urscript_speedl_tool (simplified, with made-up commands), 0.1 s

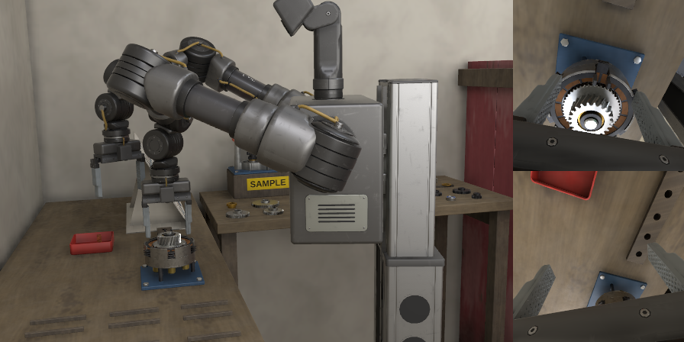R -357 291 1489, 0 100 0, 75 0 66, 110. L -219 370 1359, 0 100 1, 98 0 21, 83. Base. Camera 1293, 0 17 99, 100 3 0

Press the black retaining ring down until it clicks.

right: speedl(in_tool([0.000, 0.000, 0.000, 0.00, 0.00, 0.00]), a=5)
right: rq_move(1)
left: speedl(in_tool([-0.088, 0.001, 0.003, 0.00, 0.00, 0.00]), a=5)
left: rq_move(62)
set_base([0.000, 0.000, 0.00])
